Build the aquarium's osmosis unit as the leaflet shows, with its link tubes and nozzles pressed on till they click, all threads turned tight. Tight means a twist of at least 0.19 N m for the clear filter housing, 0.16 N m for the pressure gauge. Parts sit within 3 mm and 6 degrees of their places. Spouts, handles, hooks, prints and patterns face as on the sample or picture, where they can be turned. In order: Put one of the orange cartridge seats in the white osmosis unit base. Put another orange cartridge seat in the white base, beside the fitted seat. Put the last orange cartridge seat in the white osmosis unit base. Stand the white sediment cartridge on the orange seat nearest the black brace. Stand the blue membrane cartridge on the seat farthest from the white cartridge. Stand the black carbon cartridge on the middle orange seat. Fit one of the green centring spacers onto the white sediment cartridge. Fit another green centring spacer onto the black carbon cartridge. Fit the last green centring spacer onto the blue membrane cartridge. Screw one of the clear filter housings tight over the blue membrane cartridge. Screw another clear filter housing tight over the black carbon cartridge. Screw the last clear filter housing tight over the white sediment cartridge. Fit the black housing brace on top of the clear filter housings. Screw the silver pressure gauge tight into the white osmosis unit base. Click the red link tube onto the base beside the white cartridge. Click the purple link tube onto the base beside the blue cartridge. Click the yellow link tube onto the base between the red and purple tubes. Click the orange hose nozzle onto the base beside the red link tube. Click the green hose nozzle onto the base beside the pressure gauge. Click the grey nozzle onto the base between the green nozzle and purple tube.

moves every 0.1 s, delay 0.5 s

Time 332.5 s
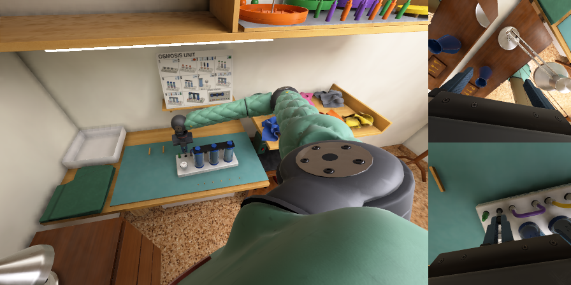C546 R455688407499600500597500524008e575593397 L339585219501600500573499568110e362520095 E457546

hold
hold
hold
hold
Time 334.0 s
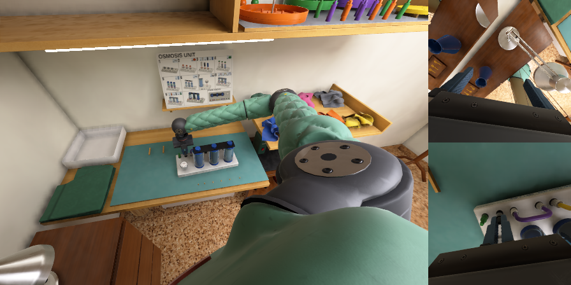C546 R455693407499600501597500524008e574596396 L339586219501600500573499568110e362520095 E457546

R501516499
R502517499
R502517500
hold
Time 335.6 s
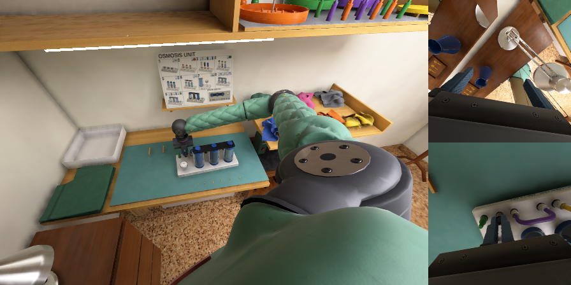C547 R455695407500600500597500524008e574597395 L339585219501600500573500568110e362520094 E457546

hold
hold
hold
hold
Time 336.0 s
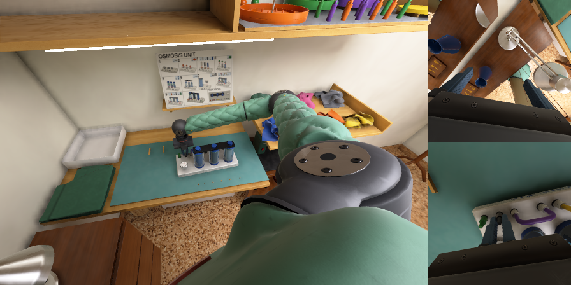C546 R455694407500600500597500524018e574596396 L339585219501600500573499568110e362519094 E457546

R501490500
R501478499
R498464498e499486505
R494455497500500500540e496484506
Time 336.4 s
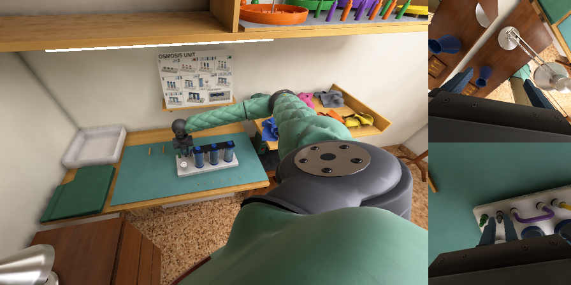C546 R455694407500600500597500524018e574596396 L339585219501600500573499568110e362520095 E457546

R488449495500500500540e492484507
R484450492499500500540
R479454489499500500540
R475456487499500500540
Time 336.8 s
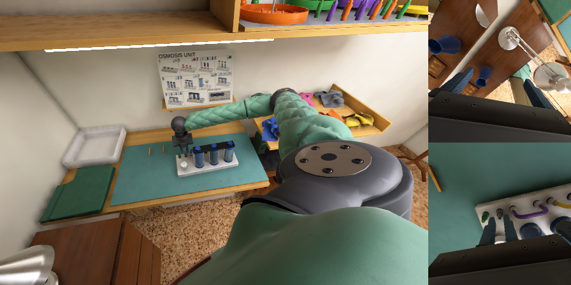C546 R454683406500600501597500524018e575593397 L339585219501600500573499568110e362520094 E457546

R473461487500500500527
R473465487
R478475488
R486488492
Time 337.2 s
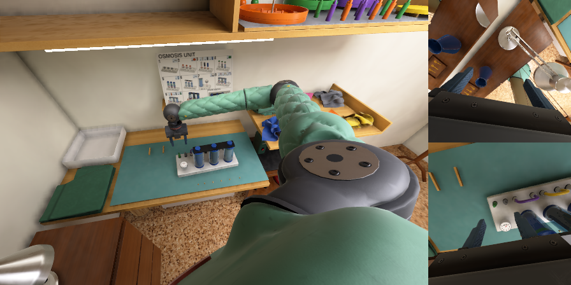C546 R447665403500600500597500524083e572586400 L339585219501600500573499568110e362520095 E457546

R493498496
R498505498
R501506500
R502503500
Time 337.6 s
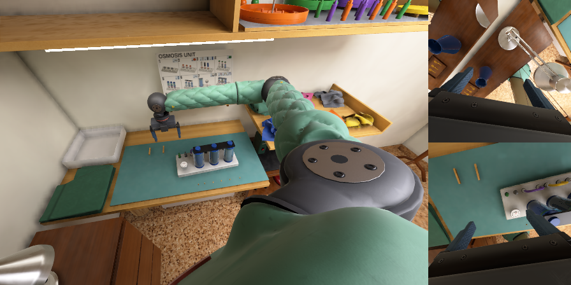C546 R436651398500600500597500524110e563584402 L339585219501600500573499568110e362520095 E457546

hold
R501500500
hold
hold
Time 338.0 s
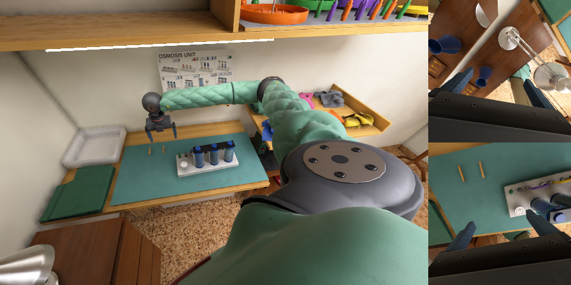C546 R434652397500600500597500524110e560585402 L339585219501600500573499568110e362520095 E457546

hold
hold
R502498500
R503498500
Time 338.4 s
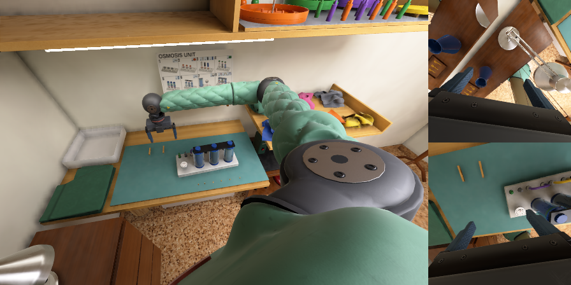C546 R434653397500600500597500524110e560586402 L339585219501600500573499568110e362520095 E457546

hold
hold
hold
hold
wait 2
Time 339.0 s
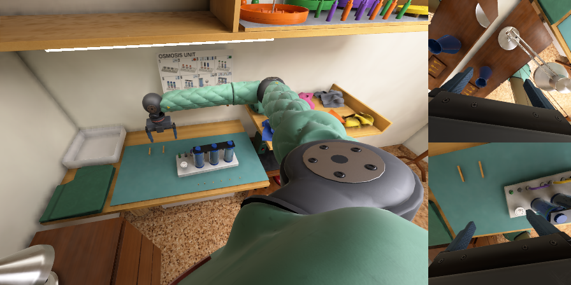C546 R434652397500600500597500524110e561586402 L339585219501600500573499568110e362520095 E457546

hold
hold
hold
hold
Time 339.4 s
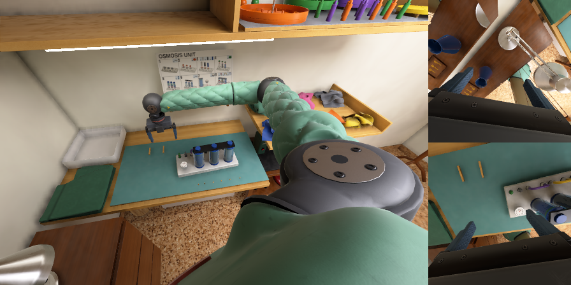C546 R434652397500600500597500524110e561586402 L339585219501600500573499568110e362520095 E457546

hold
hold
hold
hold
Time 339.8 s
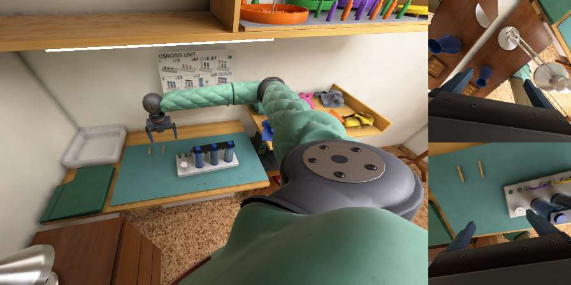C546 R434652397500600500597500524110e561586402 L339585219501600500573499568110e362520095 E457546

done
